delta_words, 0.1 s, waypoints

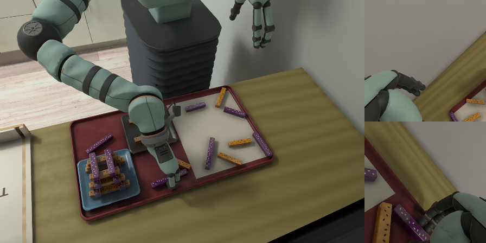R -4 624 289, 0 100 0, 44 0 -90, 22, tips 13 22 104, 18 57 106, 3 57 105. L 144 312 471, 0 100 0, -42 0 91, 81, tips 13 10 103, 18 -89 104, 3 -89 105. Camera 1497, 4 80 60, 100 -5 0

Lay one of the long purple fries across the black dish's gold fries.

R down 6 close 4t500503500i500496500m500497500 L right 0 tipaway 0
